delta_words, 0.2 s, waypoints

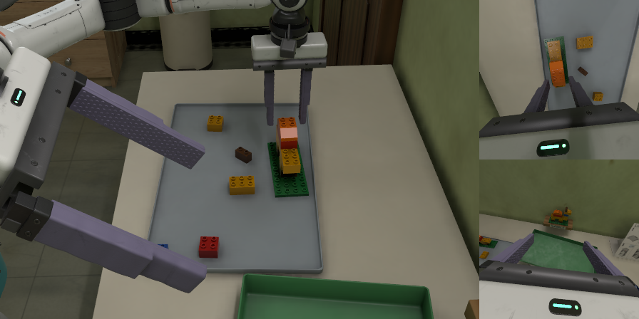R -52 335 343, 79 61 4, 5 0 -100, 128. L 72 668 926, 0 100 0, -100 0 -6, 50. Base. Camera 774, -2 64 77, 100 3 0

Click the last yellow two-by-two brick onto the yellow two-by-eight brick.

R down 1 away 1 tipaway 0 L left 4 up 17 away 2 cw 1 B500500500
